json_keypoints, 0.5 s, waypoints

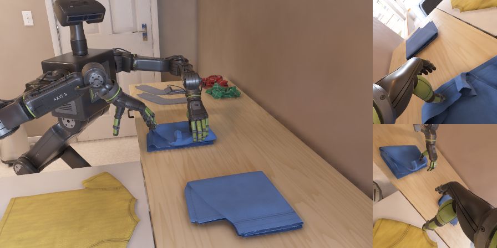R 402 -291 984, 1 0 -100, 64 76 0, 96, tips 15 -12 123, 21 106 124, 4 106 125, -13 107 122, -28 104 102. L 516 -1 844, -1 1 -100, -51 86 1, 76, tips 15 -1 124, 21 -92 125, 4 -92 125, -13 -92 122, -28 -94 108. Base. Camera 877 -1128 1423, -30 86 -41, 95 32 -2
{"right": {"points": [401.4, -290.2, 1104.2, 364.6, -335.0, 984.1, 439.4, -246.3, 984.2], "thumb": [15.1, -11.9, 122.7], "index": [20.9, 105.6, 124.2], "middle": [3.8, 106.3, 125.4], "ring": [-12.7, 107.0, 121.5], "little": [-28.3, 104.2, 102.3]}, "left": {"points": [516.1, -1.7, 963.7, 491.1, 40.3, 844.2, 539.9, -41.9, 843.3], "thumb": [15.1, -1.4, 124.0], "index": [21.0, -91.8, 125.3], "middle": [4.1, -92.2, 125.4], "ring": [-12.8, -92.2, 121.8], "little": [-28.2, -93.6, 107.7]}, "base": [0.0, 0.0, 0.000]}

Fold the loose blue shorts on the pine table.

{"right": {"points": [401.4, -290.1, 1104.2, 364.6, -335.0, 984.2, 439.5, -246.3, 984.2], "thumb": [15.1, -12.0, 122.7], "index": [20.8, 105.6, 124.3], "middle": [3.8, 106.0, 124.7], "ring": [-12.7, 107.4, 122.0], "little": [-27.7, 104.5, 101.9]}, "left": {"points": [512.4, 3.5, 965.7, 491.6, 38.0, 842.9, 540.9, -44.2, 849.0], "thumb": [15.3, -0.8, 123.9], "index": [21.1, -92.4, 125.4], "middle": [3.7, -92.6, 125.4], "little": [-28.1, -93.8, 107.8]}, "base": [-0.1, 0.0, 0.000]}
